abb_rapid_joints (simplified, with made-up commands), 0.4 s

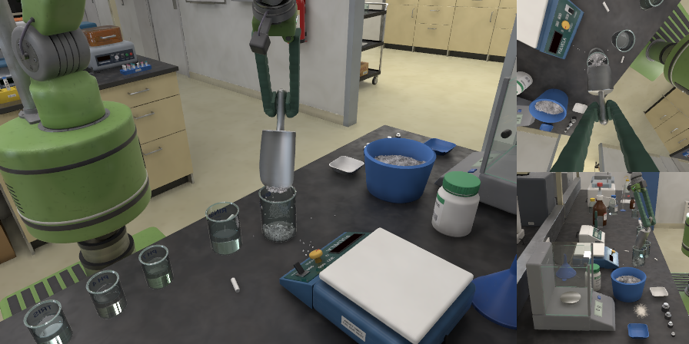R joints 72 32 89 26 73 -121, 366 -472 285, 33 32 -89, -64 77 4, 18. Torso joints 114. Camera -141 -1017 547, 54 68 -49, 76 -65 -7
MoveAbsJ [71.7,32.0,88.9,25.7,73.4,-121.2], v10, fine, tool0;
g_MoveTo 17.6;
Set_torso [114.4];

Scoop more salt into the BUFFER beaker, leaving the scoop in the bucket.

MoveAbsJ [57.8,27.6,93.4,10.2,63.7,-101.1], v200, fine, tool0;
g_MoveTo 0.0;
